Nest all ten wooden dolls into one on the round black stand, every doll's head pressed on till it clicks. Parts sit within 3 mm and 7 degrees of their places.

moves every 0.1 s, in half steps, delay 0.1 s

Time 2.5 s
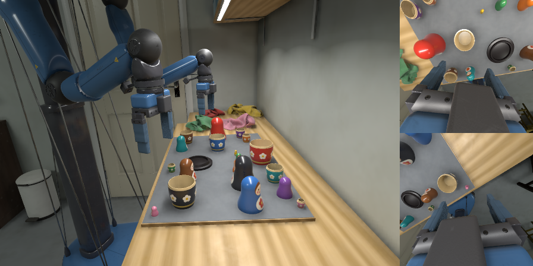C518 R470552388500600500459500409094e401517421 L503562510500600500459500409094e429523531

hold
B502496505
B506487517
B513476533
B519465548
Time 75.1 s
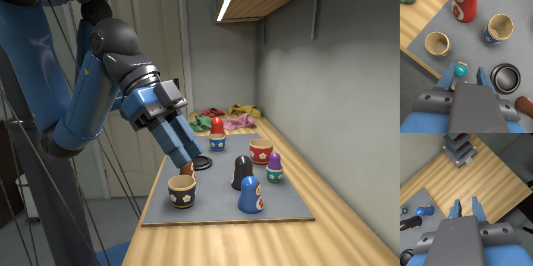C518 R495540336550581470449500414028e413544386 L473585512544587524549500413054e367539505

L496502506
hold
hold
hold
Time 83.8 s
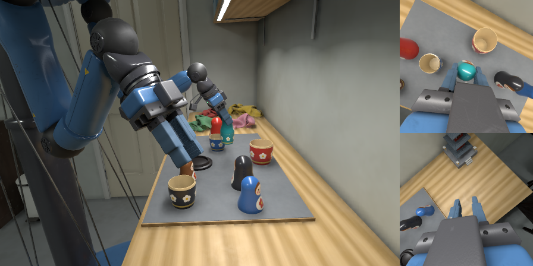C518 R495540336550581470449500414028e413544386 L521566484547587518536500407041e422543496

L428492592502446500500
L424494595502448500500
L419496601500448500500
L415500603500452500500
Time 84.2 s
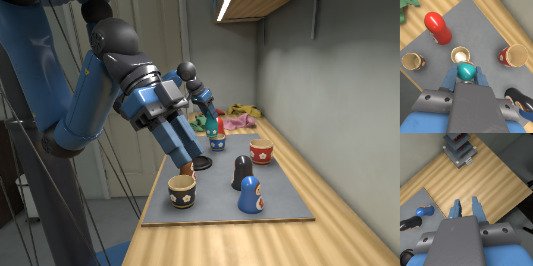C518 R495540336550581470449500414028e413544386 L504565504536587534569500427041e411545500

L413504605502456500500
L415506603502466500500
L420508597502476500500
L429508584502486500500
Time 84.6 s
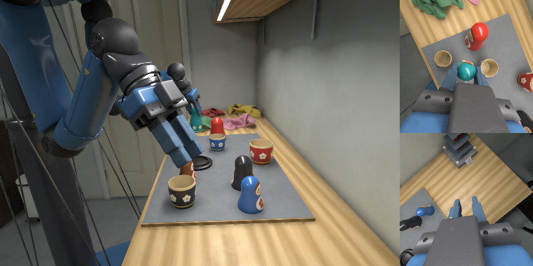C518 R495540337550581470449500414028e413544386 L486566526527587542585500447041e397546502

L442506568
L459504550
L474504532
L487502517
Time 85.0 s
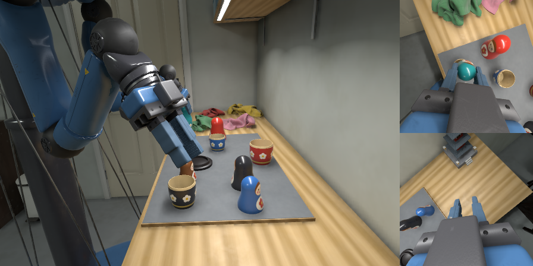C518 R495540336550581470449500414028e413544386 L477567537526586543586500449041e388545500

L494500508
L496500504
L498500502
hold
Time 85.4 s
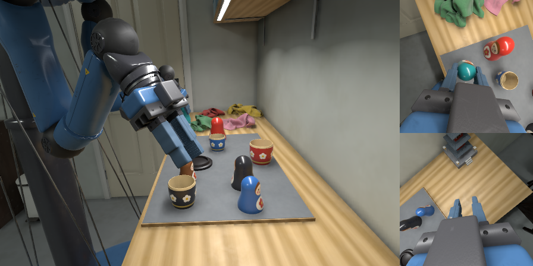C518 R495540336550581470449500414028e413544386 L476568539525586544586500449041e387545499

hold
hold
L500512500
L500528500502500498500
L500546500
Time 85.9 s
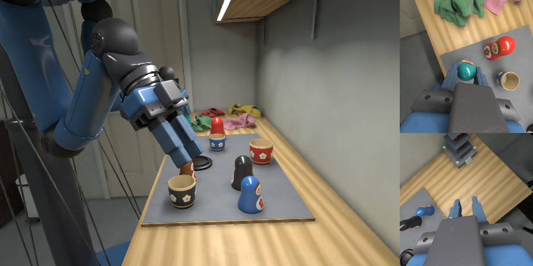C518 R495540336550581470449500414028e413544386 L476571539526586544586500449041e386544499

L498556500
L498554498
L500544498
L500532500
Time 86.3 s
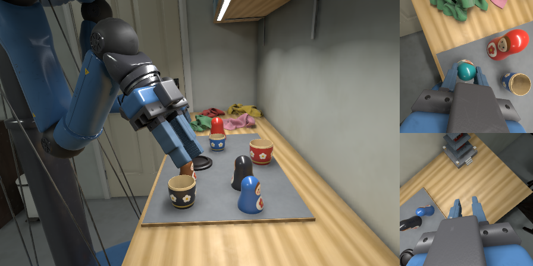C518 R495540336550581470449500414028e413544386 L476581539526586544586500449041e383544499

L498522500
L498510500
L500502500500500500513
hold
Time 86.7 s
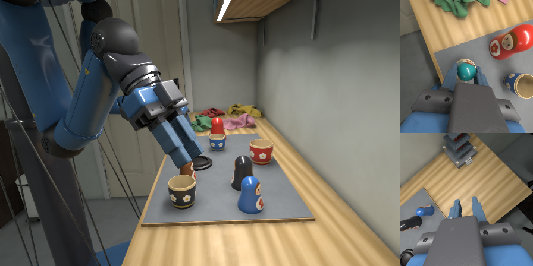C518 R495540336550581470449500414028e413544386 L476585539526586544586500449041e382544499

hold
hold
hold
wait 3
L500484498
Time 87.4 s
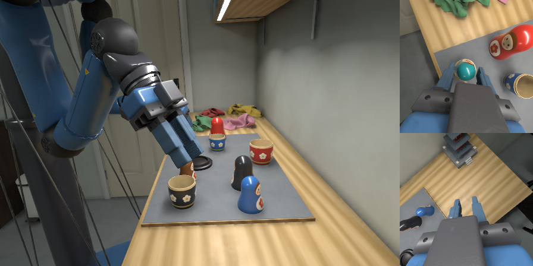C518 R495540336550581470449500414028e413544386 L476585539526586544586500449054e383544499

L500468496
L501456484500502500500
L502452466500504500500
L506470434498514502500
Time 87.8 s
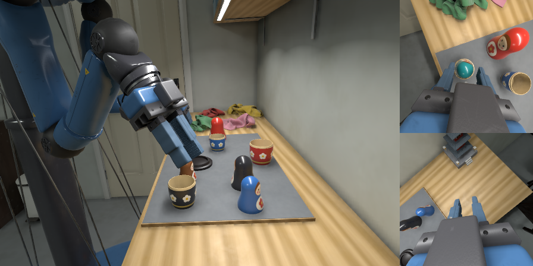C518 R495540336550581470449500414028e413544386 L476578536527586544586500448054e383544500

L508492408496524504500
L509504396496536504500
L511508394496546504500
L508510400494550506500
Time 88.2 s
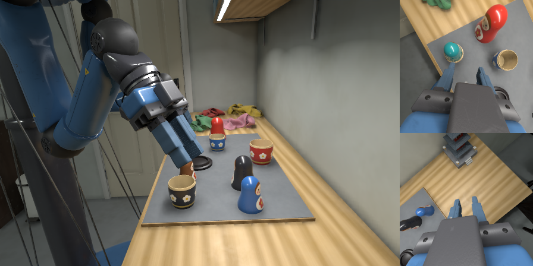C518 R495540336550581470449500414028e413544386 L478576516533587536573501431054e381543505

L508510410494552506500
L507508416496552506500
L507508418496552506507
L507508418496552506500
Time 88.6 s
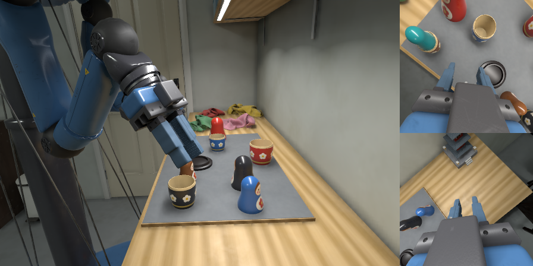C518 R495540336550581470449500414028e413544386 L480578497540590519542501409054e382543508

L505508420498550506500
L505508418498550508500
L503508416498550508500
L504508408499550508500
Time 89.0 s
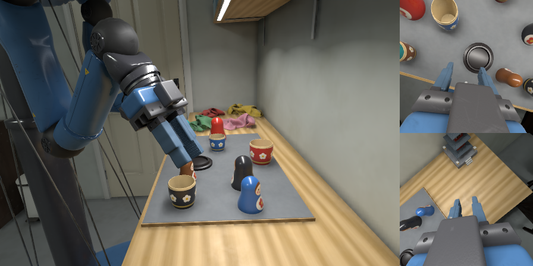C518 R495540336550581470449500414028e413544386 L481579481540592504509501400061e386544509

L504508400500550506500
L507508392500542506500
L505510390500532504500
L504508404500520502500
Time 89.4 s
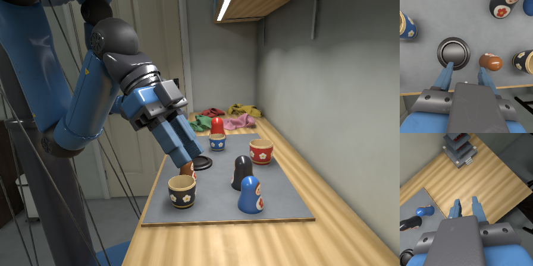C518 R495540337550581470449500414028e413544386 L482581456533594490471500404061e399546504

L503506426500508502500
L503502450
L502502468
L501502484
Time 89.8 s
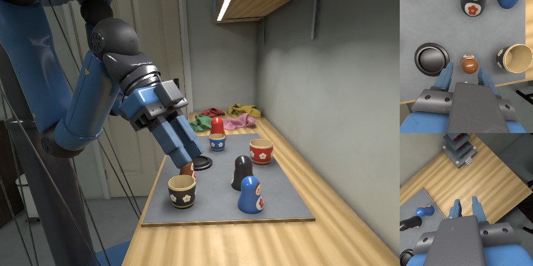C518 R495540336550581470449500414028e413544386 L483583441532594489465501406061e405546499

L500500494
L500498498
hold
hold
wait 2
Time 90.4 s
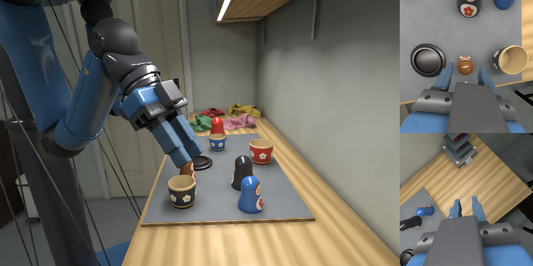C518 R495540336550581470449500414028e413544386 L483583440532594488465500406061e406546498

L500514500
L500532500
L500546500
L500552500
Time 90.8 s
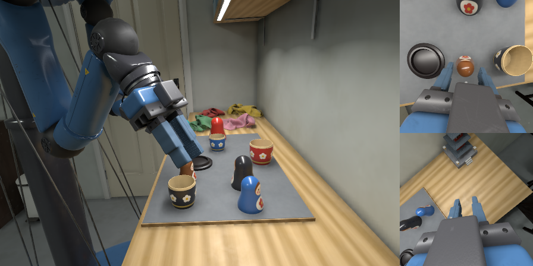C518 R495540336550581470449500414028e413544386 L483589440532594488465500406061e405546499

L500546502
L498530502
L498514500
hold
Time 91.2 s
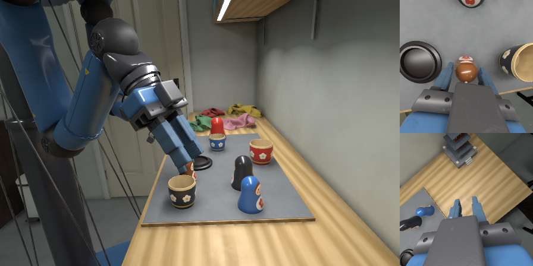C518 R495540336550581470449500414028e413544386 L483596440532594488465500406061e404546500

L500500500
L500500500500500500460
L500500500500500500460
L500498500500500500460
hold
L500500500500500500460
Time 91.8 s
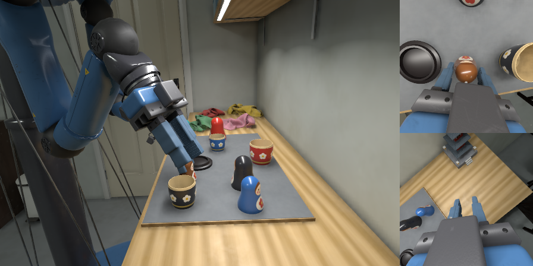C518 R495540336550581470449500414028e413544386 L483596440532594488465500406048e404546500

L500500500500500500490
L500500500500500500490
L500500500500500500490
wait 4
L500484504
L499468510
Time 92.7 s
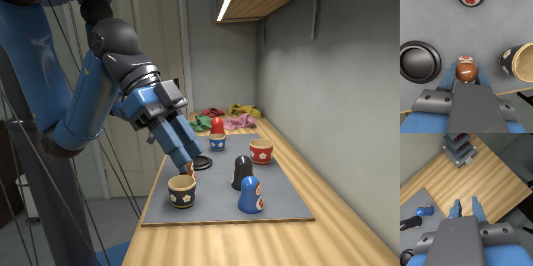C518 R495540336550581470449500414028e413544386 L483595440532594488465500406047e404546500

L498454532500498500500
L496446558500492500500
L494448588500480500500
L493456610500468500500
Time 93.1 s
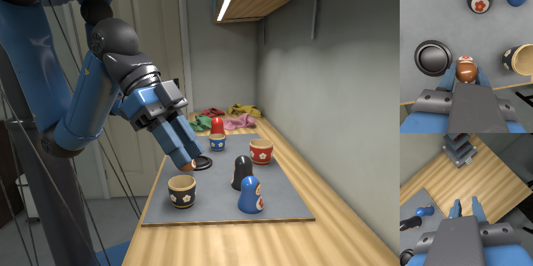C518 R495540336550581470449500414028e413544386 L482584452533594490472500404047e399546504

L495464616500458500500
L495468610502450500500
L494470602502448500500
L494472594502448500500
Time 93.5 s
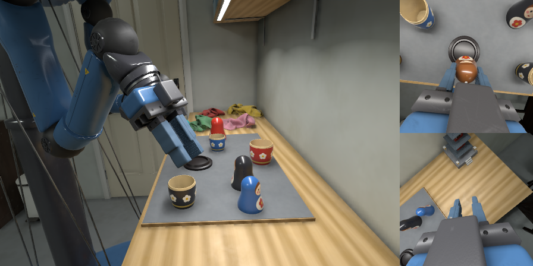C518 R495540337550581470449500414028e413544386 L481577476534594501506499400047e391545507

L494472592502448500500
L494472592502448500500
L494472594502448500500
L494472596502450500500
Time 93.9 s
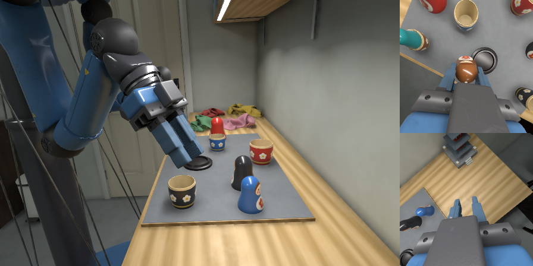C518 R495540336550581470449500414028e413544386 L479571496531594514543500410047e389545505

L493468604502450500500
L491466612502450500500
L491468614502460500500
L493472610502472500500
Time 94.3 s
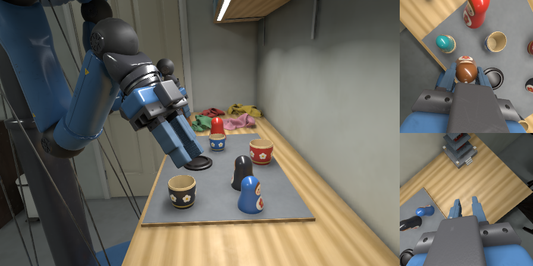C518 R495540336550581470449500414028e413544386 L477565516525594523569500427047e391545502

L496482594502484500500
L495494576502492500500
L497500552
L498500534
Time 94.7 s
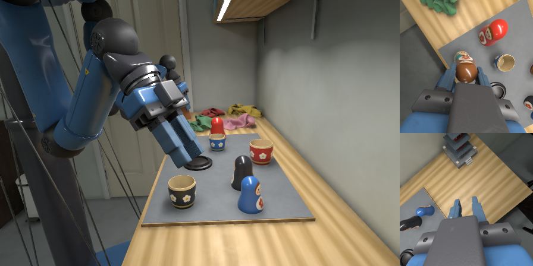C518 R495540337550581470449500414028e413544386 L476562536522594526576500435047e396546500

L499500518
L501500508
hold
L500500500
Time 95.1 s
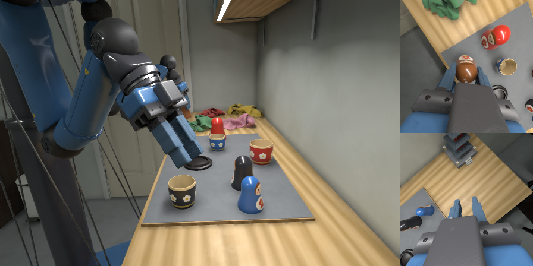C518 R495540336550581470449500414028e413544386 L476562538522594526576500435047e397546501

hold
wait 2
L500512500
L500528500
L498546500
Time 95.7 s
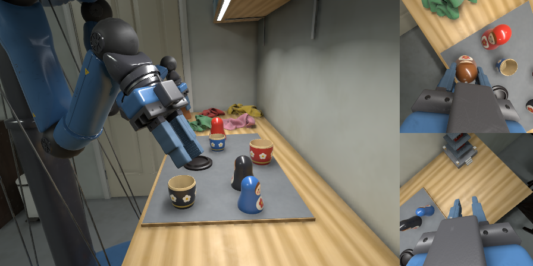C518 R495540336550581470449500414028e413544386 L476565538522594526576500435047e396546500

L500558500
L500560500
L500554500
L498542500
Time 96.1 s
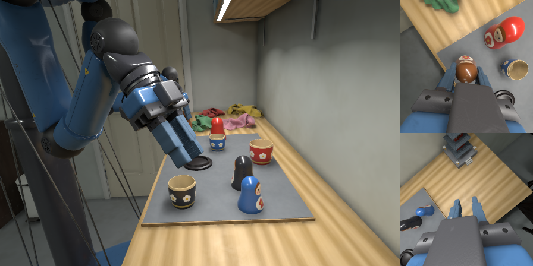C518 R495540336550581470449500414028e413544386 L476576538522594526576500435047e392545499

L498530500
L500522500
L500520500
L500522500
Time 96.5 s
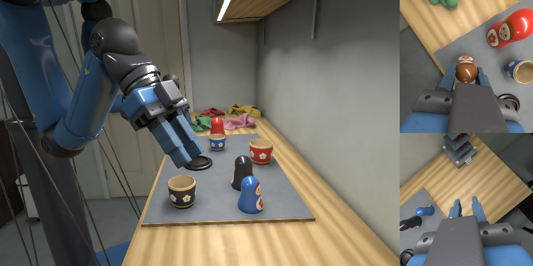C518 R495540336550581470449500414028e413544386 L476583538522594526576500435047e389545498

L500526500
L498526502
L498526502
hold
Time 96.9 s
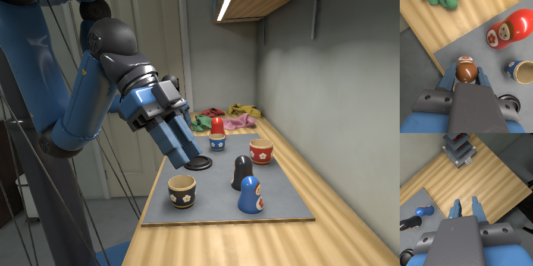C518 R494540336550581470449500414028e413544386 L476583538524593527576500435047e389545498

hold
hold
hold
L500508500
L502488498
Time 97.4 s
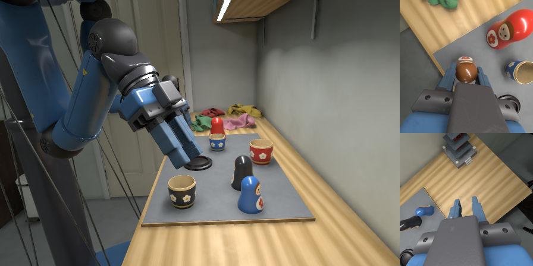C518 R494540336550581470449500414028e413544386 L476583538523593527576500435047e389545498

L515458491498504504500
L529430482500508500500
L546432467500522498500
L559446454500538500500
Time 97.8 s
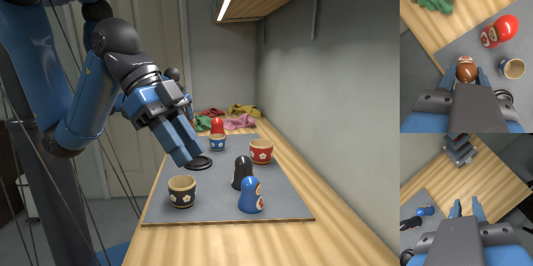C518 R495540337550581470449500414028e414544386 L482572534524594524570500429047e396546501

L561462454500546500500
L559472460500550500500
L555476461500554498500
L553476459498554498500
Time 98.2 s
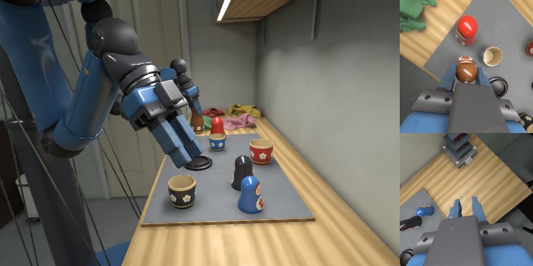C518 R495540336550581470449500414028e413544386 L494565526531594516544501410047e404546503

L553480457500552500500
L557486455500548500500
L559492456500538498500
L557498459500524498500
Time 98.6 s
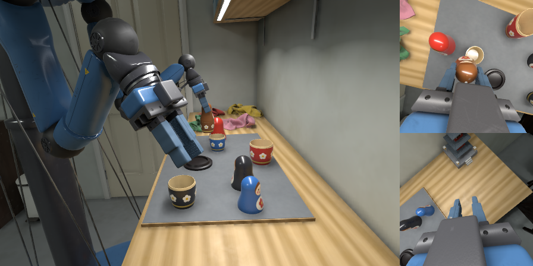C518 R495540336550581470449500414028e413544386 L508562515535594502505500400047e417544504

L544502467500512500500
L529504478498504500500
L515502489
L504498496
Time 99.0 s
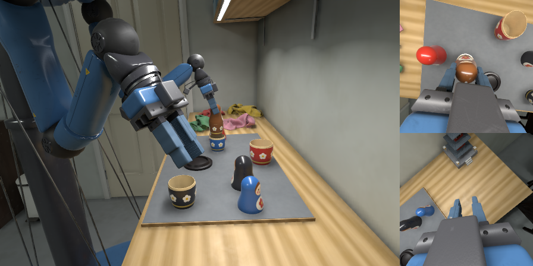C518 R495540336550581470449500414028e413544386 L515563510535594499499500400047e423543504

hold
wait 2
L500500500
hold
hold
